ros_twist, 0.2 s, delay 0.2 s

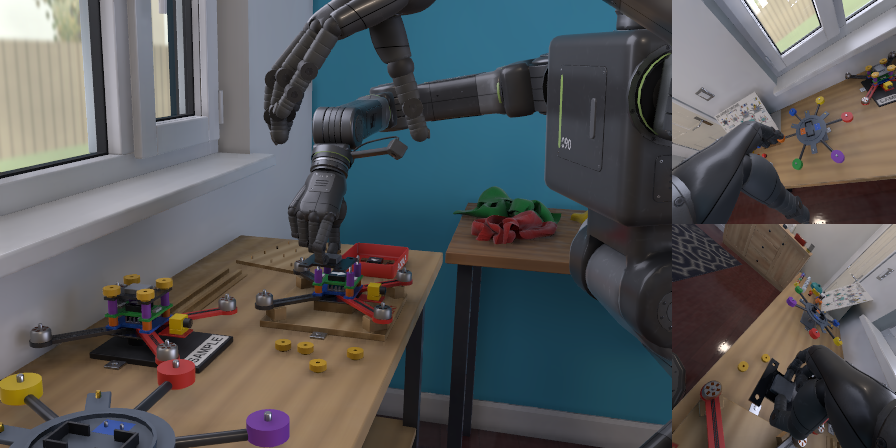R 438 -53 887, 0 0 -100, 35 94 0, 12, tips 18 28 107, 17 64 108, 6 45 63, -10 43 56, -22 41 51. L 449 386 1136, 0 0 -100, -100 0 0, 96, tips 15 12 123, 21 -106 124, 4 -106 125, -13 -107 122, -28 -104 102. Camera 509 978 1194, -8 -97 -23, -100 8 2

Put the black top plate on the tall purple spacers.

right_twist: {linear: {x: -0.041, y: -0.187, z: -0.013}, angular: {x: 0.00, y: 0.00, z: 0.00}}
right_gripper: {position: 0.000}
right_thumb: {thumb_x: 0.000, thumb_y: 0.000, thumb_z: 0.000}
right_index: {index_x: 0.000, index_y: 0.000, index_z: 0.000}
right_middle: {middle_x: 0.000, middle_y: 0.000, middle_z: 0.000}
right_ring: {ring_x: 0.000, ring_y: 0.000, ring_z: 0.000}
right_little: {little_x: 0.000, little_y: 0.000, little_z: 0.000}
left_twist: {linear: {x: -0.002, y: -0.002, z: 0.001}, angular: {x: 0.00, y: 0.00, z: 0.00}}
left_gripper: {position: 0.096}
left_thumb: {thumb_x: 0.000, thumb_y: 0.000, thumb_z: 0.000}
left_index: {index_x: 0.000, index_y: 0.000, index_z: 0.000}
left_middle: {middle_x: 0.000, middle_y: 0.000, middle_z: 0.000}
left_ring: {ring_x: 0.000, ring_y: 0.000, ring_z: 0.000}
left_little: {little_x: 0.000, little_y: 0.000, little_z: 0.000}
